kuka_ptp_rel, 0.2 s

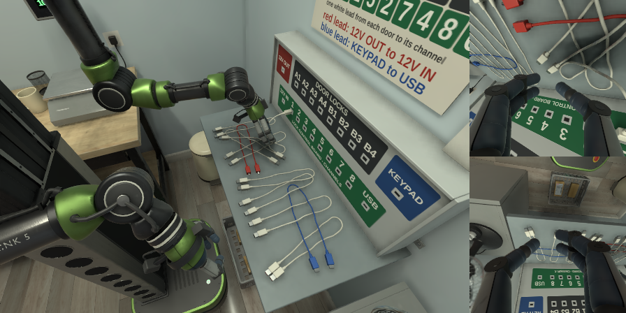R joints -9 -51 140 -42 -71 -77, 249 -261 166, 36 8 -93, -21 98 0, 23, tips 0 -21 146, 12 20 147, -12 20 147. L joints -15 -3 97 -19 -67 -83, 531 79 87, 32 -48 -82, 42 84 -33, 23, tips 0 21 146, 12 -20 147, -12 -20 147. Torso joints 822. Base. Camera 267 -428 657, 16 62 -76, 95 -31 -5

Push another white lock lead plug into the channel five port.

R: GRIP(23.5)
L: PTP_REL {A1 -3.39, A2 4.38, A3 -5.94, A4 -4.38, A5 2.97, A6 -13.58}
L: GRIP(23.0)
